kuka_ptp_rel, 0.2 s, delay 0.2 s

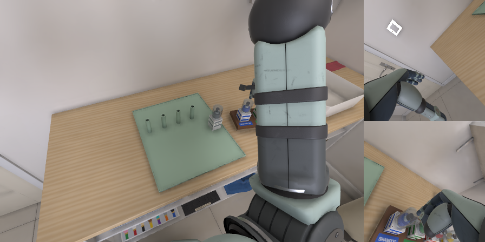R joints 144 10 -60 115 -28 10 7, 404 -557 159, 11 -6 -99, 70 -71 11, 0, tips 18 37 67, 15 37 104, 5 37 62, -8 33 56. L joints 158 -8 -42 124 -39 -5 -15, 457 326 204, 0 0 -100, -100 0 0, 81, tips 13 10 103, 18 -89 104, 3 -89 105, -11 -90 102. Torso joints 668. Base. Head -33 48. Camera 119 -43 599, 56 -36 -75, -54 -84 0

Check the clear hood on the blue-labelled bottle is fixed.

R: PTP_REL {A1 -0.08, A2 -0.17, A3 0.01, A4 -0.24, A5 0.13, A6 -0.49, A7 0.13}
